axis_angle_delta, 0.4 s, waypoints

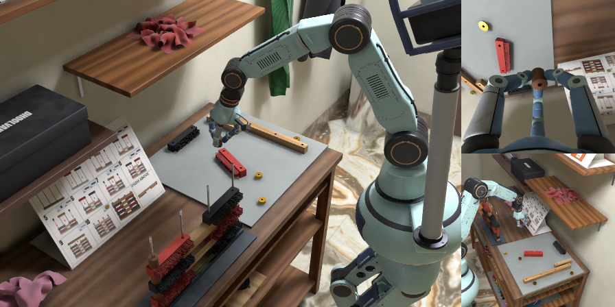R 527 -71 234, 23 -5 -97, 91 36 19, 21, tips 0 -18 146, 18 10 147, -15 9 146. Base. Camera 287 1344 1289, 11 -78 -61, -99 -14 -1

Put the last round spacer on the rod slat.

position: -2.6 14.1 8.0; rotation: 0.16 0.05 0.99 7.4; gripper: 0.6; thumb: 0.0 0.3 -0.1; index: -0.5 -0.3 -0.3; middle: 0.4 -0.1 -0.2
